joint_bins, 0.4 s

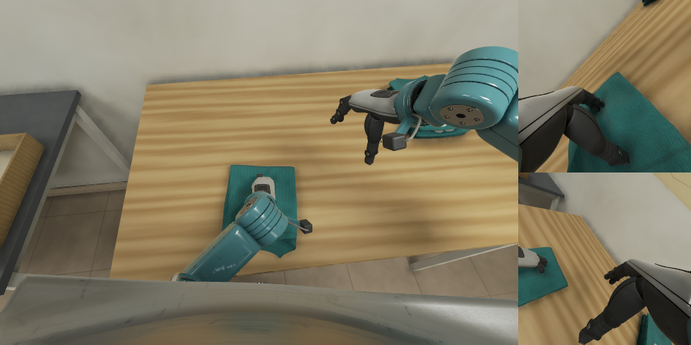R joints 54 52 -52 130 50 -79 39, 433 -171 1022, 0 0 -100, 90 44 0, 96, tips 15 -10 123, 21 104 125, 4 104 125. L joints 3 -3 -47 105 -32 -81 49, 363 0 820, 2 0 -100, -100 -9 -2, 93, tips 16 4 124, 20 -104 125, 4 -104 126. Torso joints 362. Base. Camera 117 3 1402, 51 2 -86, 5 -100 0

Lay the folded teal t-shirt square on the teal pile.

128 127 127 128 127 128 128 244 128 134 129 128 124 128 128 125 128 130 130 126 129 130 126 130 248 128 129 127 129 127 128 128 128 128 128 128 128 128
